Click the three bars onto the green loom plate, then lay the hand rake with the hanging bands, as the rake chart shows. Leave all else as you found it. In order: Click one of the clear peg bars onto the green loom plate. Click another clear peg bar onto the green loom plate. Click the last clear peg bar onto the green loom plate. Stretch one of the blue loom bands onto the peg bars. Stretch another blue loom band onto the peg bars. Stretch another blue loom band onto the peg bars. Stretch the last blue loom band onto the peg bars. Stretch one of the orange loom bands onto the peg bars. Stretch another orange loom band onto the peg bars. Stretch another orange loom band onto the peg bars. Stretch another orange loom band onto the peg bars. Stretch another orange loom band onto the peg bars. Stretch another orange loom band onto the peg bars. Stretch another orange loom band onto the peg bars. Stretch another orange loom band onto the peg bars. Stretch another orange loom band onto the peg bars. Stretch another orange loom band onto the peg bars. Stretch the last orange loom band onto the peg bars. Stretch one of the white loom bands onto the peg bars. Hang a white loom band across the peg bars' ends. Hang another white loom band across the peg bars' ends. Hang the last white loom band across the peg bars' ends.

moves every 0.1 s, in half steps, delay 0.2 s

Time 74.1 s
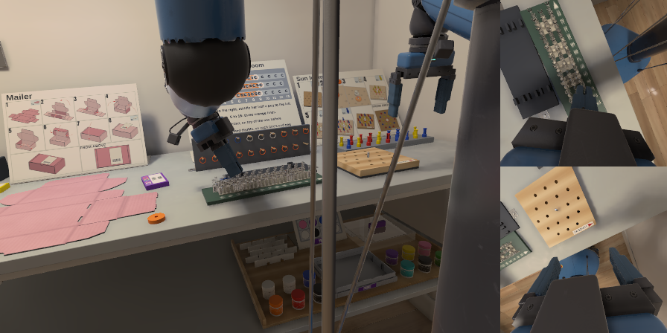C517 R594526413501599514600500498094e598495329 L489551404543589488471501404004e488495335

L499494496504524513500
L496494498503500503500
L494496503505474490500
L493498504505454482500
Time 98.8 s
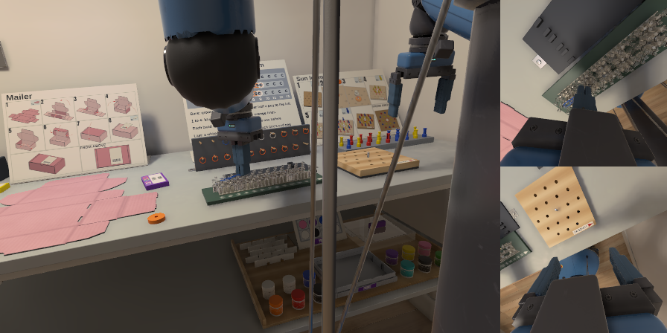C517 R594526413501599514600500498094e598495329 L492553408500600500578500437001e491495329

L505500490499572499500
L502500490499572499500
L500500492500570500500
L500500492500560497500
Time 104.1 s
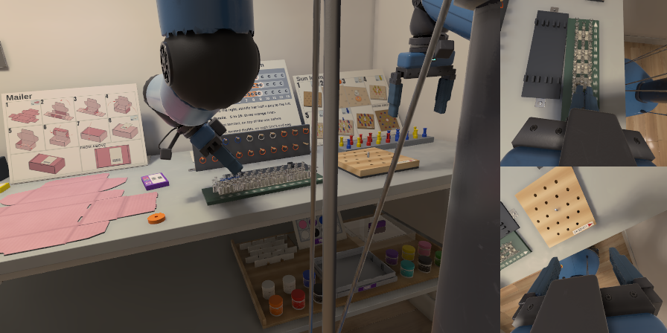C517 R594526413501599514600500498094e598495329 L489549407561578516521503402005e490495327

L500514500500500500500
L500510500500500500500
L500504500500500500497
L500496500
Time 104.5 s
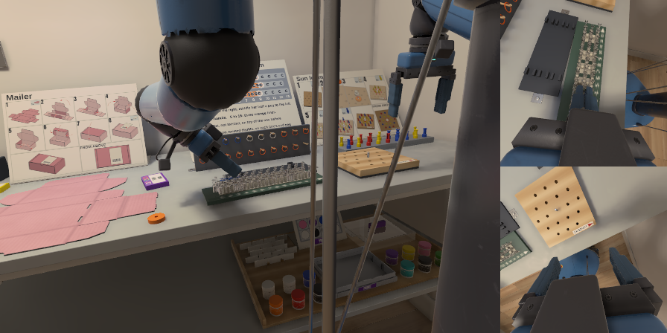C517 R594526413501599514600500498094e598495329 L488552407564574520529500404005e490495327

L500488500
L500484500500500500510
L501482499500500500507
L500484500
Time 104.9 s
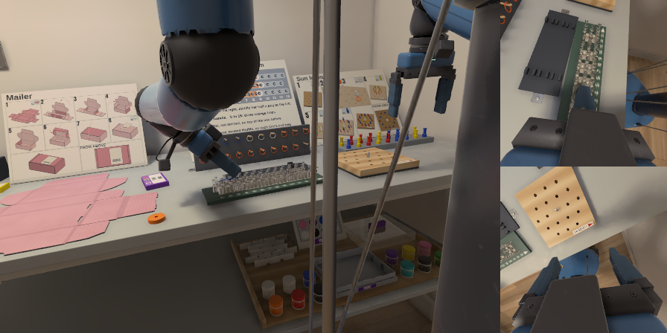C517 R594526413501599514600500498094e598495329 L488551407564574520529500404000e490495327

hold
hold
hold
hold
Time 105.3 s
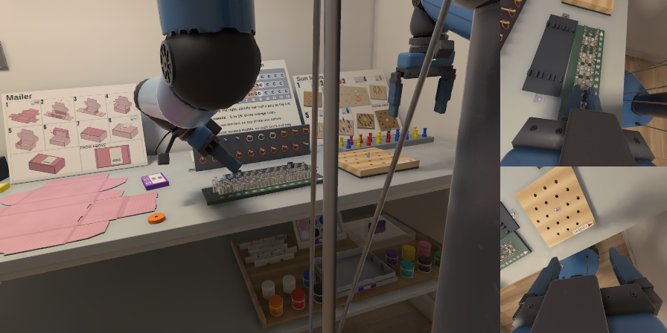C517 R594526413501599514600500498094e598495329 L488548407564574520529500404015e491495327

hold
L500480503494494500495
L498462510489486500500
L493464525479468501500
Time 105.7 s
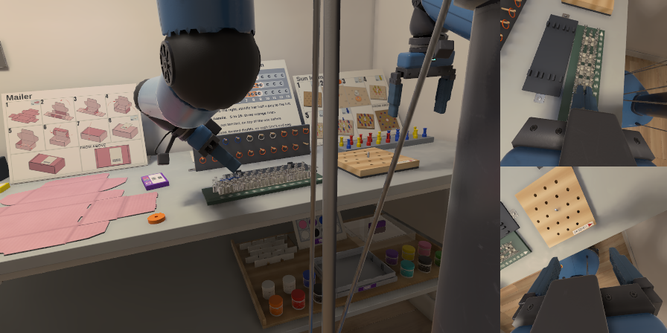C517 R594526413501599514600500498094e598495329 L488548407564574519530499405000e491495327

L490476536468450497500
L487482542465442497500
L488486543465440497500
L487488542466438496500
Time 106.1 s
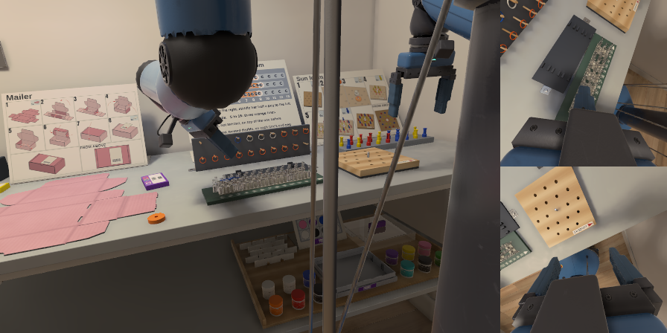C517 R594526413501599514600500498094e598495329 L487541413558578523556482419000e490495328

L486486540468436494500
L484486539471436495500
L486488538471436495500
L484488536473434495500
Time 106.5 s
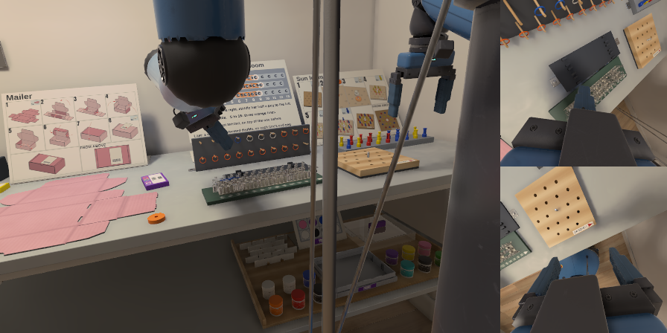C517 R594526413501599514600500498094e598495329 L484538422550583527582465455000e488495333

L484488533476434492500
L483486535478434491500
L484486533481434491500
L486488532482432489500
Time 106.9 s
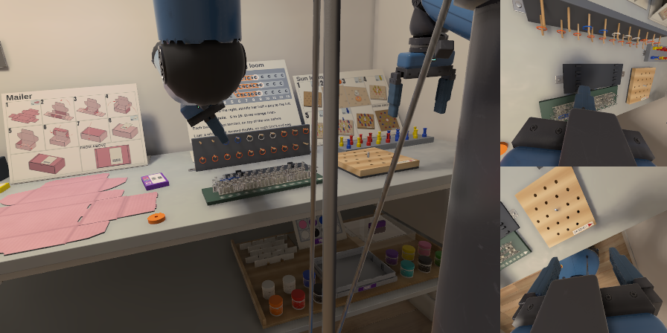C517 R594526413501599514600500498094e598495329 L481535430539587531590457507000e487494337

L485486531485432489500
L486486529486432488500
L488488528488432487500
L488488528491432487500
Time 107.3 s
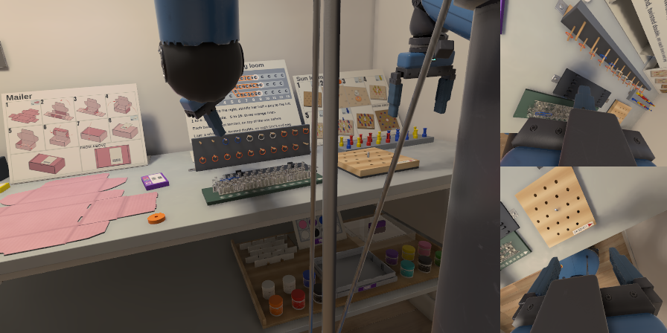C517 R594526413501599514600500498094e598495329 L477532438526589537566456561000e486494341

L489486529492432486500
L490486528494432484500
L492488527496432484511
L493492528498436486500
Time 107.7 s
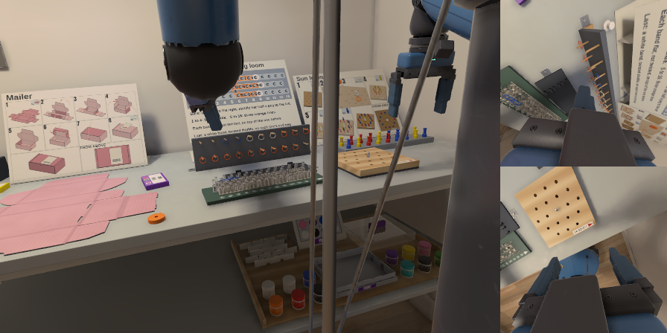C517 R594526413501599514600500498094e598495329 L475529445516590541520456588000e486493344

L495502529499444487500
L497516527502462490500
L499528523503478494500
L501532521500490497500
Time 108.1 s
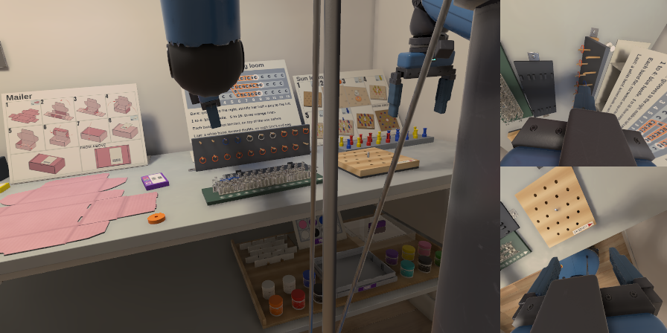C517 R594526413501599514600500498094e598495329 L474529451506590544476458588006e486492348

L502530517
L500516508
hold
L500498500
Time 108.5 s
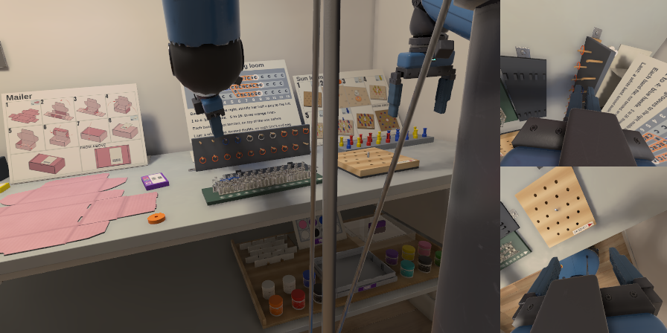C517 R594526413501599514600500498094e598495329 L474536455504589544469459586011e486492351

L501500499
hold
hold
hold
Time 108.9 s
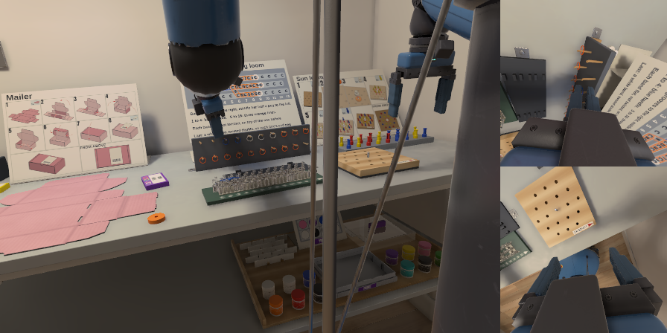C517 R594526413501599514600500498094e598495329 L474536455504589545469459586011e486492351

L498508504
L500518508
L501520510501500501500
L500518508
L500514506
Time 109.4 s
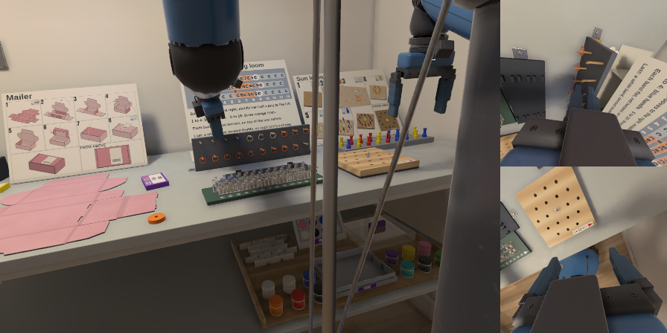C517 R594526413501599514600500498094e598495329 L474538456504589545469459586011e486491352

L500510506
L501508504
L503510506
hold
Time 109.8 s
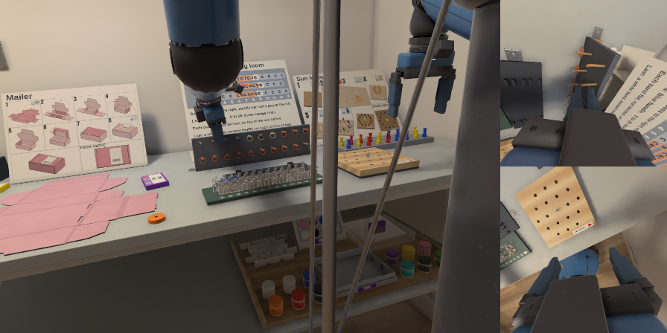C517 R594526413501599514600500498094e598495329 L474541458504589545469458585011e486491352

hold
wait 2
L504510502
L506514503
L504514502
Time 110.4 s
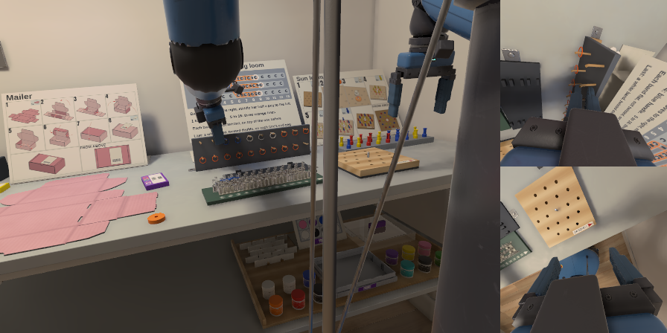C517 R594526413501599514600500498094e598495329 L474541458504589546469457585011e486491353

hold
hold
hold
L497502494499500499497
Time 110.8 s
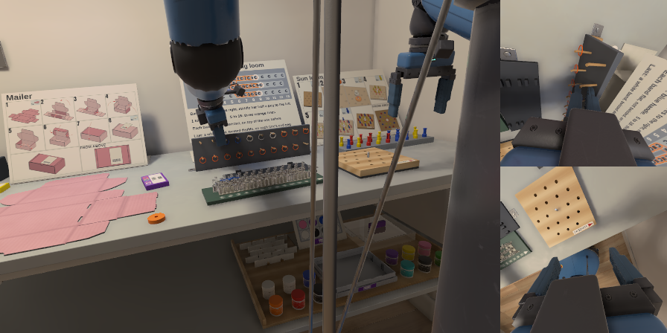C517 R594526413501599514600500498094e598495329 L474543459504589546469457585011e486491354

hold
hold
L497502497
L499500499499500501497
hold
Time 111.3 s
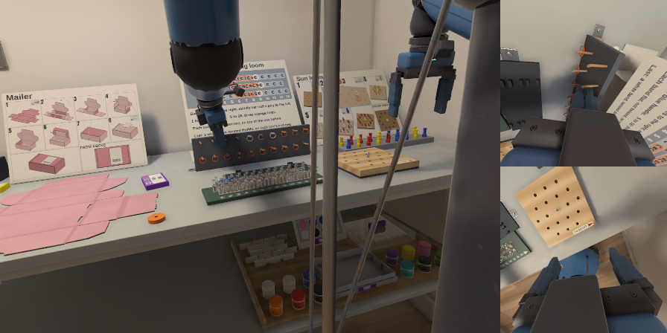C517 R594526413501599514600500498094e598495329 L474543459504589545469458585006e486491354

L501498501
hold
hold
hold
hold
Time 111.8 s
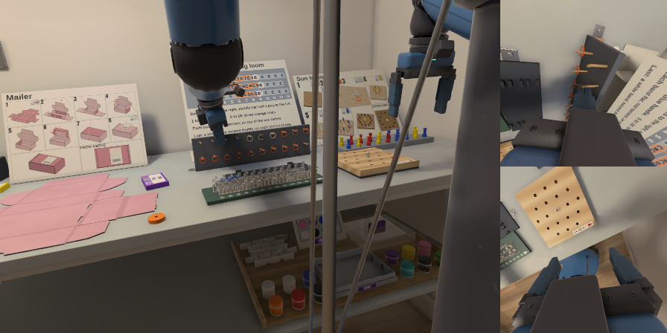C517 R594526413501599514600500498094e598495329 L474543459504589545470458586000e486491354

hold
L499496499
L497494497
L497494497
L499496499
hold
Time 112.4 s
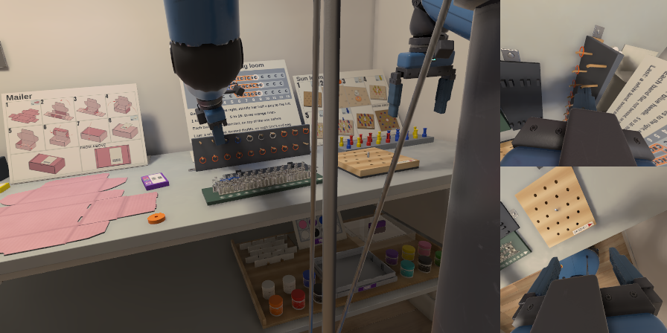C517 R594526413501599514600500498094e598495329 L474542458504589545470458586000e486491353

hold
L500500500500500500512
hold
hold
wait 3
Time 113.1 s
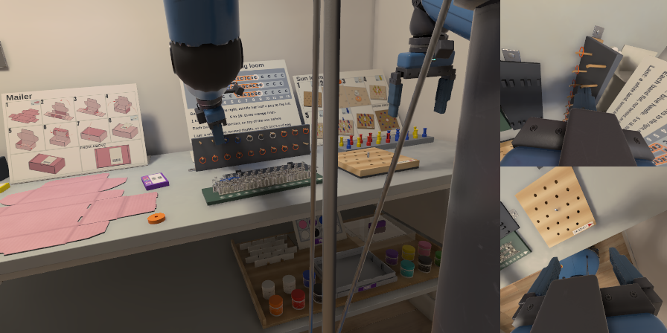C517 R594526413501599514600500498094e598495329 L474542458504589545470458586000e486491353

hold
hold
L500500500500500500489
hold
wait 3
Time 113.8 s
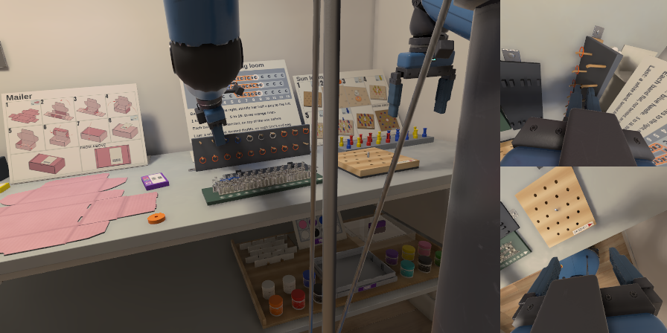C517 R594526413501599514600500498094e598495329 L474542458504589545470458586011e486491353

hold
hold
hold
L500498500500500500512
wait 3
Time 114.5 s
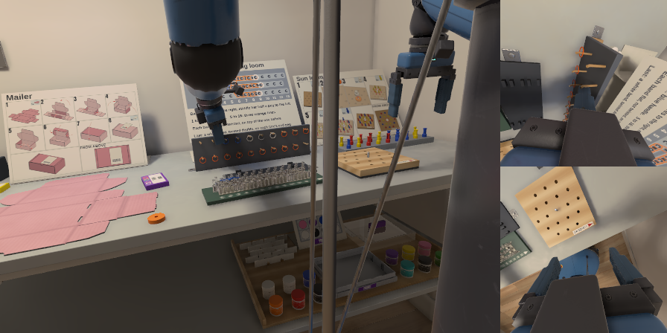C517 R594526413501599514600500498094e598495329 L474542458504589545470458586000e486491353

hold
hold
hold
hold
hold
L500502500
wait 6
L501504499500500500497
hold
L500502497
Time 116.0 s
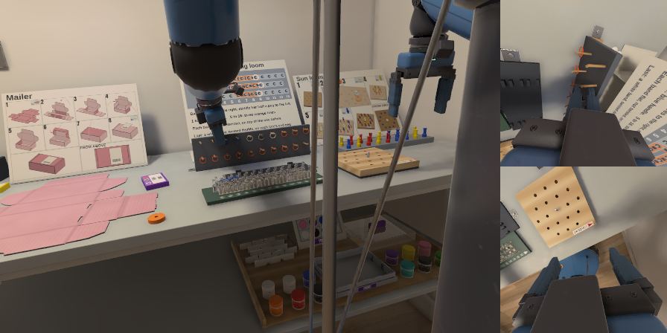C517 R594526413501599514600500498094e598495329 L474542459504589545470458586012e486491354

hold
hold
hold
L500502497500500500496
hold
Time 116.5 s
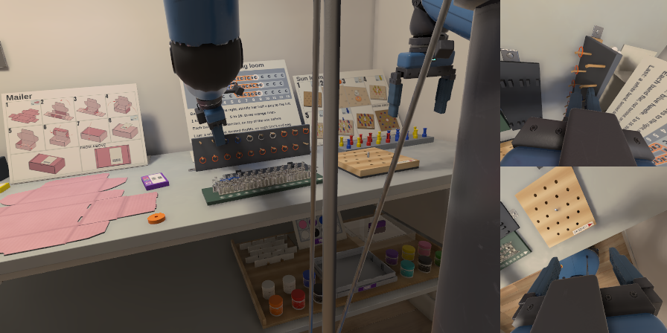C517 R594526413501599514600500498094e598495329 L474542459504589545470458585011e486491354

hold
L501498499500500500497
L500494503
hold
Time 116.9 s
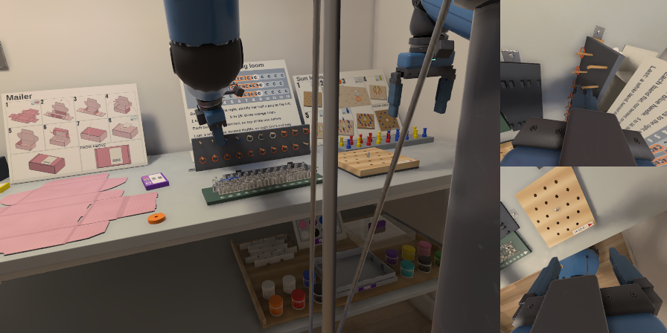C517 R594526413501599514600500498094e598495329 L474543458504589545470458586004e486491353

hold
hold
hold
hold
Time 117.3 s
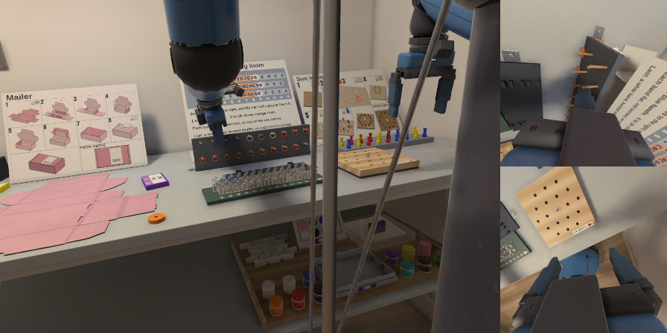C517 R594526413501599514600500498094e598495329 L474543458504589545470458585000e486491353

hold
hold
L500496500
hold
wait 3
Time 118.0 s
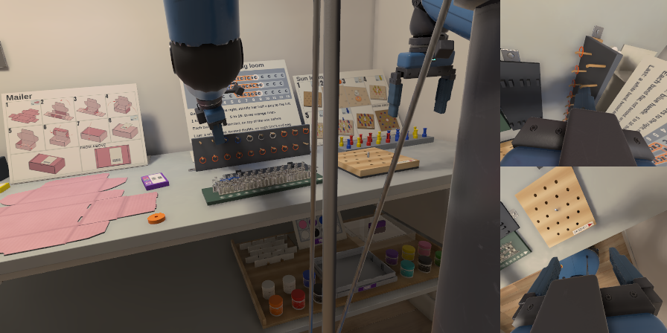C517 R594526413501599514600500498094e598495329 L474542459504589545470458585000e486491353

L500500500500500500512
hold
hold
hold
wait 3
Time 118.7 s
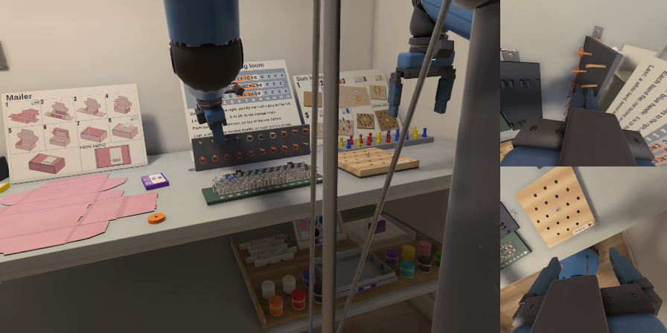C517 R594526413501599514600500498094e598495329 L474542459504589545470458585008e486491353

hold
L500498500500500500490
hold
hold
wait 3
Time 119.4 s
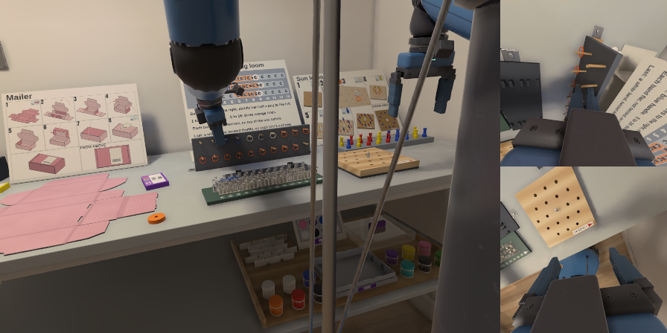C517 R594526413501599514600500498094e598495329 L474542459504589545470458585009e486491353

hold
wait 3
L499502499
hold
L501500499
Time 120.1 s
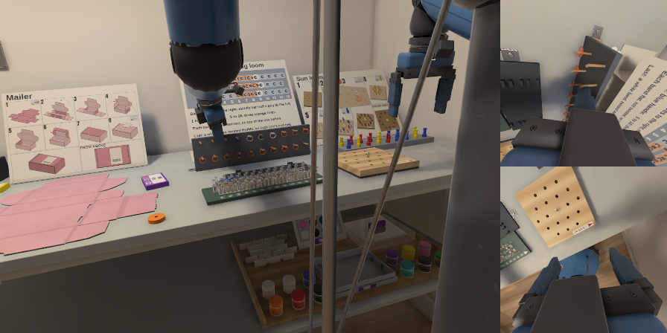C517 R594526413501599514600500498094e598495329 L474542459504589545470458585000e486491353

hold
hold
hold
L500500500500500500512
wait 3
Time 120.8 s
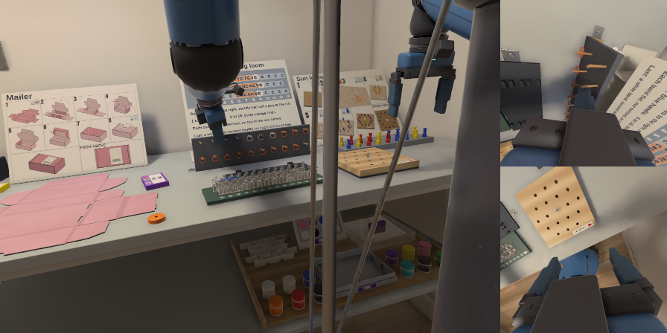C517 R594526413501599514600500498094e598495329 L474543458504589545470458585000e486491353

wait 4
L500498500500500500497
hold
hold
L500500500
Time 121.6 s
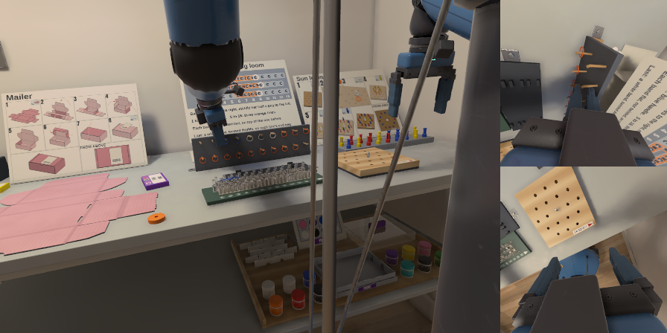C517 R594526413501599514600500498094e598495329 L474542458504589545470458585012e486491353

hold
L500500500500500500497
hold
hold
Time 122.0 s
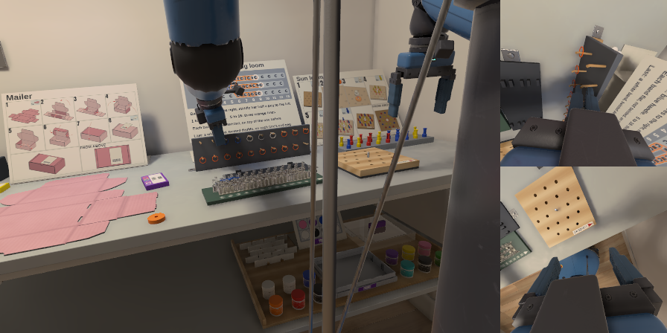C517 R594526413501599514600500498094e598495329 L474542459504589545470458585008e486491353

hold
hold
L500494497
L500490494
L503490486
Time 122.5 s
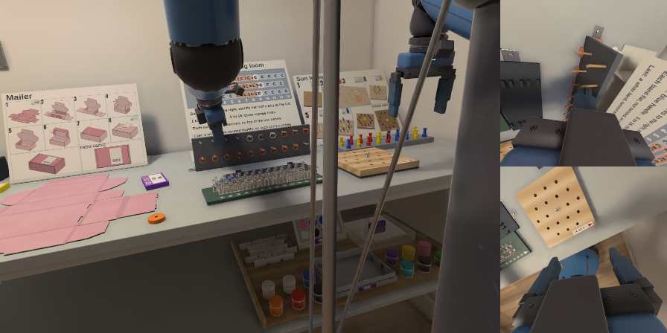C517 R594526413501599514600500498094e598495329 L474542459504589545470458585001e486491353

L507494478
L508500471494502500500
L510502464487504501500
L507500472477508505500
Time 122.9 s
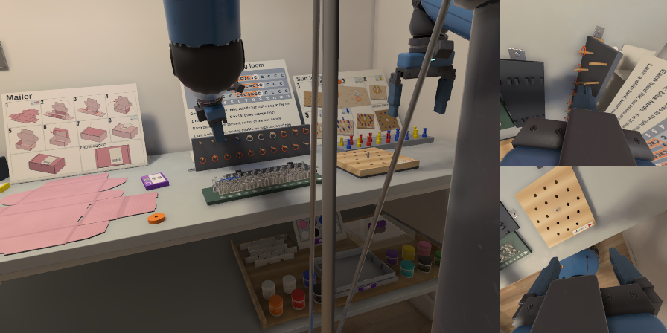C517 R594526413501599514600500498094e598495329 L475540456504589545470458586001e487492351

L505498473464512508500
L505500476459514508500
L502502476457514507500
L504500478464512506500
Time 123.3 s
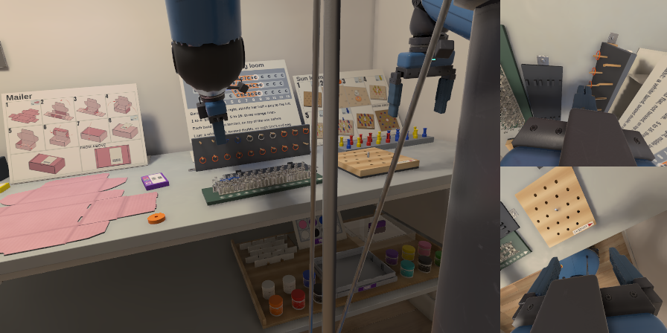C517 R594526413501599514600500498094e598495329 L476541448502597525478476594001e487491354

L505500473473508506500
L504500472484504506500
L504502469493502507500
L504502469497500506500
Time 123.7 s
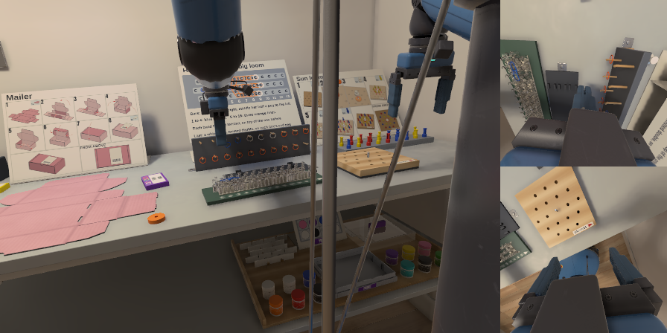C517 R594526413501599514600500498094e598495329 L477541443498600501486498599001e487487363

L504502472498500507500
L504504472498500507500
L505502473498500507500
L504502472498500507500
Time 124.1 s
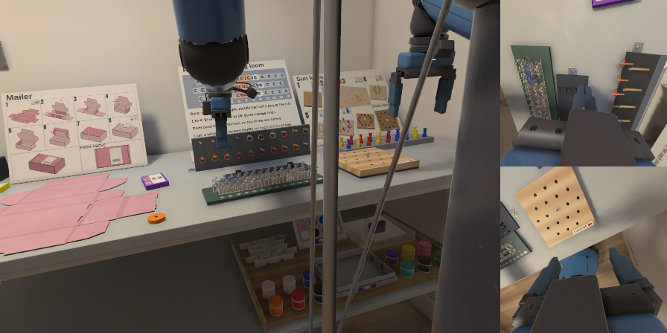C517 R594526413501599514600500498094e598495329 L478542436493600499486500599001e488489358

L505502471500500506500
L505502471500500506500
L504502472498500507500
L504502472498500507500
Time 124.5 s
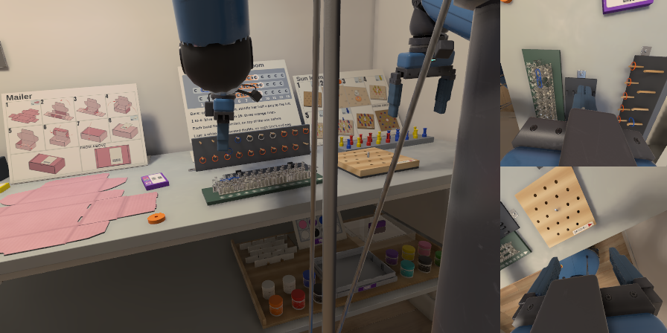C517 R594526413501599514600500498094e598495329 L479542430488599499486500599001e490491352

L504504472498500507500
L504502472498500507500
L505502471498500507500
L505502471500500506500
